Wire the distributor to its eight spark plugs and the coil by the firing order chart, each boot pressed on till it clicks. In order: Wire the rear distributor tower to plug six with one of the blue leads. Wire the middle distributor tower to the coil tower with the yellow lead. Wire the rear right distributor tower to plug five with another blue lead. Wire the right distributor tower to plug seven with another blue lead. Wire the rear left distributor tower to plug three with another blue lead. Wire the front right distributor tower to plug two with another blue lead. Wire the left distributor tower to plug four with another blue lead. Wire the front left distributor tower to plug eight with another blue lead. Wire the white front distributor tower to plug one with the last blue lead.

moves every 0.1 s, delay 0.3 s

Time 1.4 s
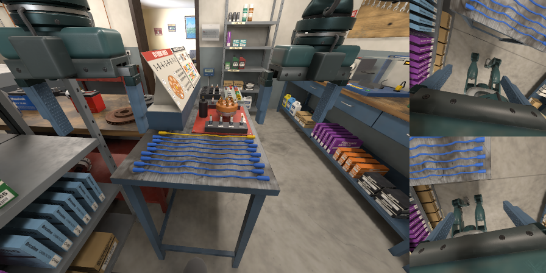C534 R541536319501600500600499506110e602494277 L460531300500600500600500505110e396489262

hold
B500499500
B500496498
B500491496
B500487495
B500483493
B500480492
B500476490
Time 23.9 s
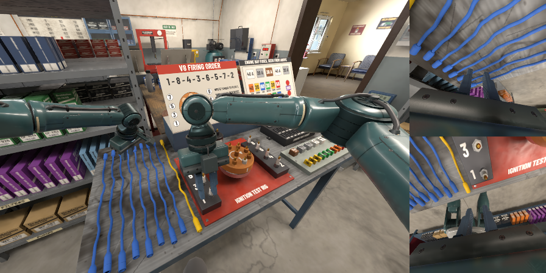C534 R499585307514594470592499540023e567533315 L416601367461590519456500410024e402526295

R485509495495498498500 L502496532505516507500
R485508494495498498500 L506494534506516506500
R485507494496499498500 L510493534507516506500
R484509493496499498500 L514492536508516506500
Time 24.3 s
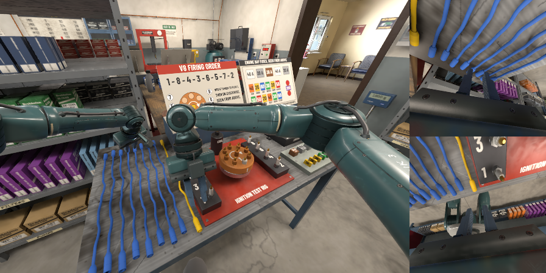C534 R494589305518591463590500543023e561536316 L415600379459585532437499422024e404530297

R484511493496499498500e479505499 L517493537507516505500
R485516494497499498500 L519500535507515504500
R486520495497499499500 L518506531507513503500
R491523497 L513513520505509502500e515512507
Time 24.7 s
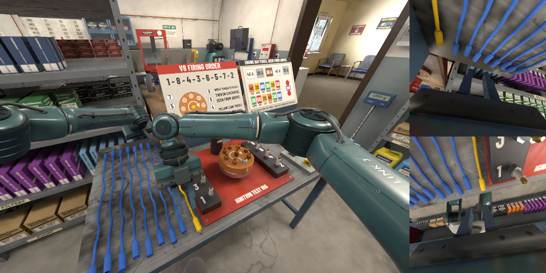C534 R486593302522587457589499545023e549540316 L421597397462576552418499443024e412533302

R496522499 L507517510502504501500
R499513499500500500500 L503511504501501500500
hold
R500500500
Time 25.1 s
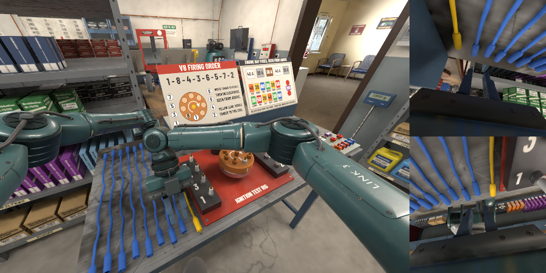C534 R482602300524586454589500546023e543546315 L427602406468571562411499454024e419539305

R500500500
R500503501 L501502500
R503515505 L506511501500501500500
R505526508500499500500 L512521502500502500500
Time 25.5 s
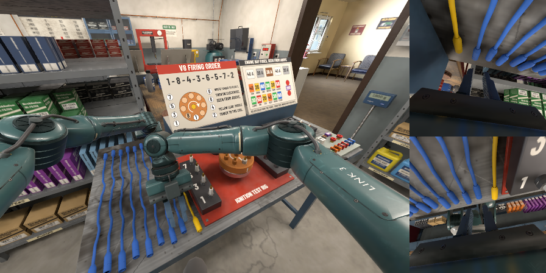C534 R482603300524586454589500546023e543547315 L427603407468571563411500454024e419540305

R504526507 L509522502
R501520503 L503518500
R499513500 L500513499
R500510500 L500510500
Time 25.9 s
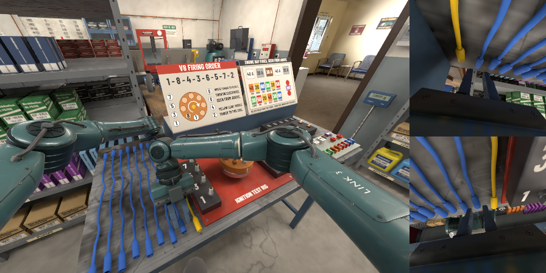C534 R483612302524586454589500546023e543551314 L430610407469571563410500456024e422545306

R500506500 L500505501
hold
hold
R500506500500500501477 L500501500500500500477
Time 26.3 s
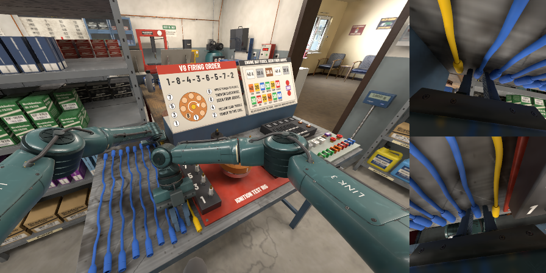C534 R483615303524586455589499546023e543553315 L430614407469571563410500456024e423548307

hold
R499506499500500501500
hold
hold
hold
